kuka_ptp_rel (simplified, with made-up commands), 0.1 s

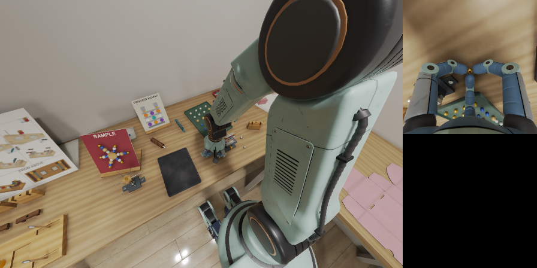R joints 3 8 139 1 23 -35, 287 -17 -1, 0 0 -100, 85 52 0, 13, tips 0 -14 132, 13 8 132, -13 7 133. Torso joints 166. Base. Head -28 55. Camera 44 176 605, 51 -27 -82, -47 -88 0

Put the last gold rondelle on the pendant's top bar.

GRIP(6.0)
SET_thumb({thumb_x 0.0, thumb_y 1.7, thumb_z -0.1})
SET_index({index_x -2.4, index_y -1.2, index_z -0.1})
SET_middle({middle_x 2.5, middle_y -1.7, middle_z -0.1})
